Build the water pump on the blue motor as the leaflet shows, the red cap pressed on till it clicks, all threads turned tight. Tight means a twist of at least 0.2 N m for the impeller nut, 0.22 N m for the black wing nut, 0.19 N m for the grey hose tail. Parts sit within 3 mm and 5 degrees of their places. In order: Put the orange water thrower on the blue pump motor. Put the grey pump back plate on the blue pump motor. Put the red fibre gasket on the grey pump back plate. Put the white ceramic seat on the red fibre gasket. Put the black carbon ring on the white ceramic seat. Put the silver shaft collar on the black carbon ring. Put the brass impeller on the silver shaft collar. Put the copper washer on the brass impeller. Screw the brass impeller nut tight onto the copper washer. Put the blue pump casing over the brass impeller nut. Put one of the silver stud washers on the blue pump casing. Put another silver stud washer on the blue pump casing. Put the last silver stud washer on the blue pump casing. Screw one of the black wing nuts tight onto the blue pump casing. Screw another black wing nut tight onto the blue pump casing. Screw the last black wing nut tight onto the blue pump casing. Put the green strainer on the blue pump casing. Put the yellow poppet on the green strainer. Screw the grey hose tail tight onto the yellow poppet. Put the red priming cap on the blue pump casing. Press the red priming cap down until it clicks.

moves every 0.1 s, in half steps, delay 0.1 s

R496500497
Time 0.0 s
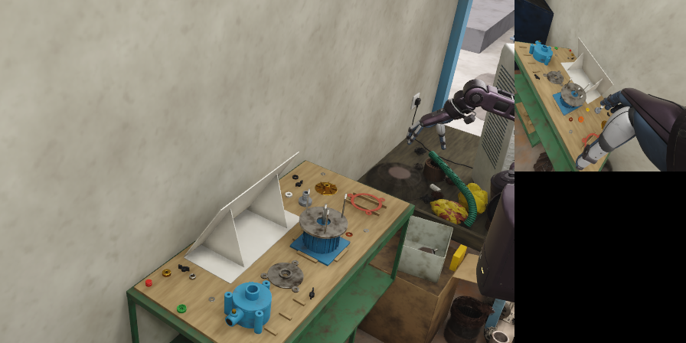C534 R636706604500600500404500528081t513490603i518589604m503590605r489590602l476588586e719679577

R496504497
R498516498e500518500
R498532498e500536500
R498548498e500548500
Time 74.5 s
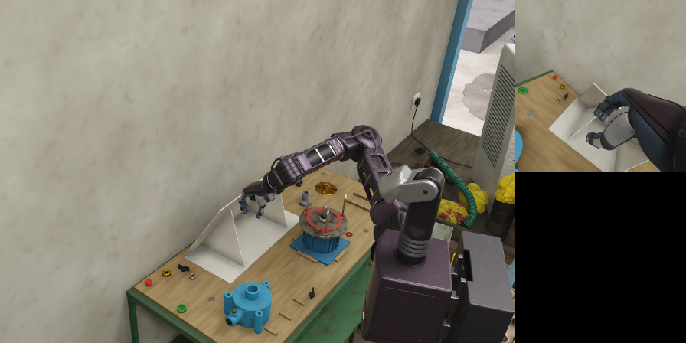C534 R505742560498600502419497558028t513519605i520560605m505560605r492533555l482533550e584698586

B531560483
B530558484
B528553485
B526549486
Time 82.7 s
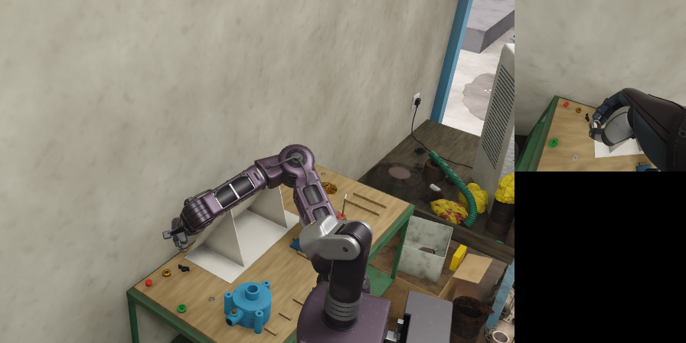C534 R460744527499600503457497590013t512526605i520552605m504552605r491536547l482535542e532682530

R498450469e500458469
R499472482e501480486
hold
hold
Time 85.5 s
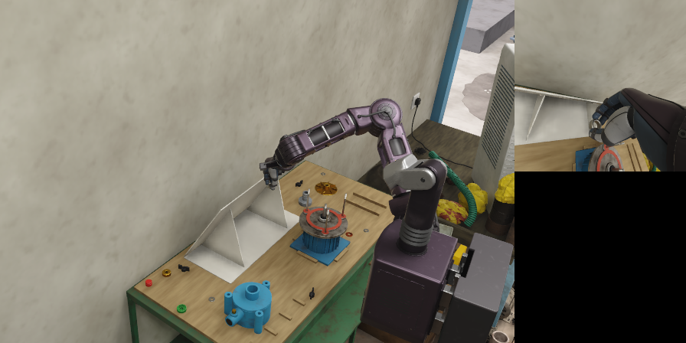C534 R521733585499600503470497595013t512526605i520552605m504552605r491536547l482535542e592672577

B493465489
B490455485
B489449483
B489450483
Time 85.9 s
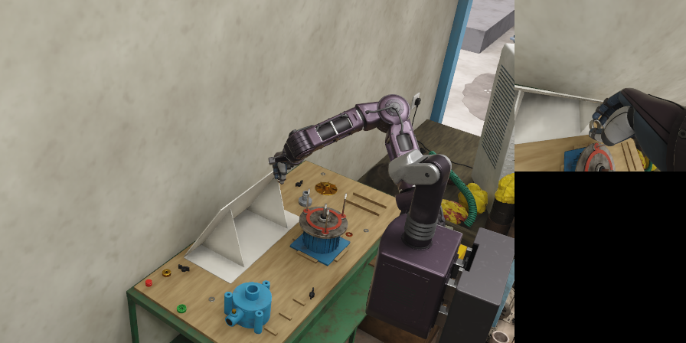C534 R531733596499600503473497596013t512526605i520552605m504552605r491536547l482535542e603673587

B491456485
B493466488
B496479493
B498491497
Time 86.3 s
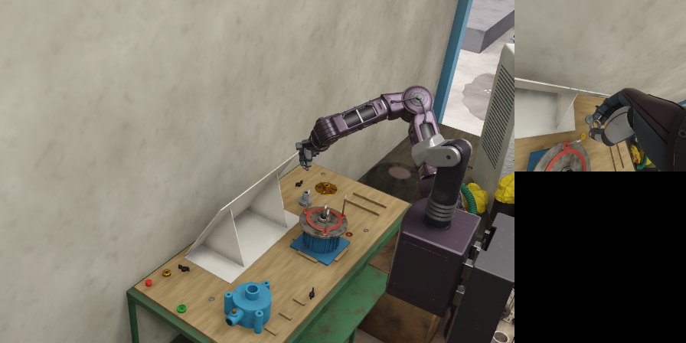C534 R550733615499600503477497597013t512526605i520552605m504552605r491536547l482535542e620673601

B498489496
B497478492
B495463488
B494453485
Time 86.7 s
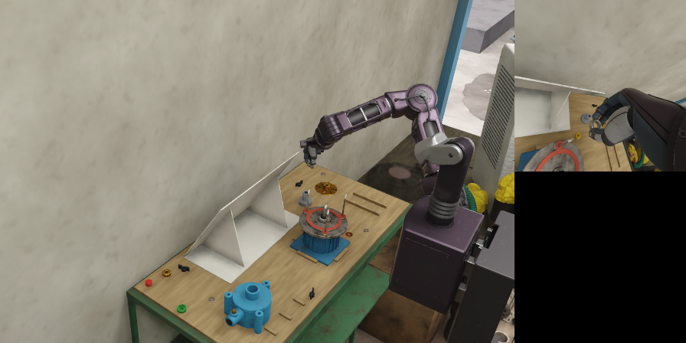C534 R554733618500600504478496598013t512526605i520552605m504552605r491536547l482535542e626673606

B493448483
R504500501 B493450483
B494455485
Rt502511496i499493497 B495466488
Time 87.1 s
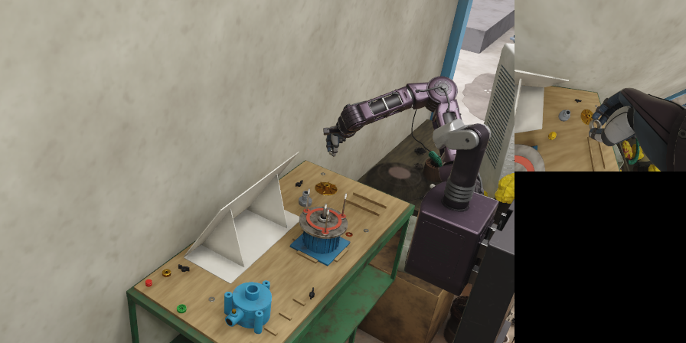C534 R575734639499600503483497599013t512526605i520552605m504552605r491536547l482535542e645673621

B497479493
hold
hold
hold
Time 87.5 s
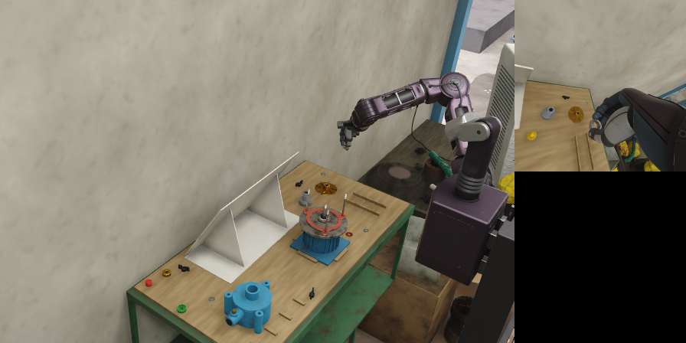C534 R585733647499600503485497599013t512526604i520551605m504552605r491536547l482535542e653672628

hold
hold
hold
hold
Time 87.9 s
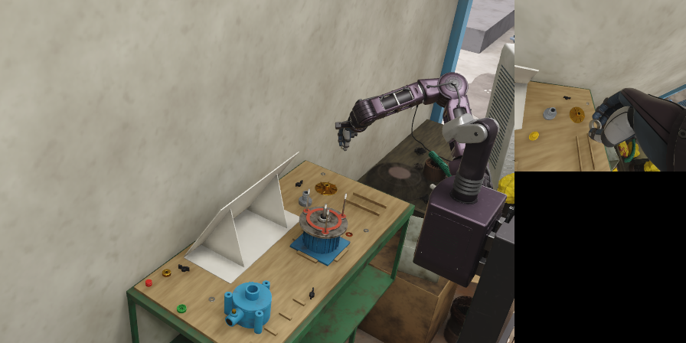C534 R584733646499600503485497599013t513526604i520551605m504551605r491536547l482535542e654673628

hold
hold
hold
R495508483500492500500
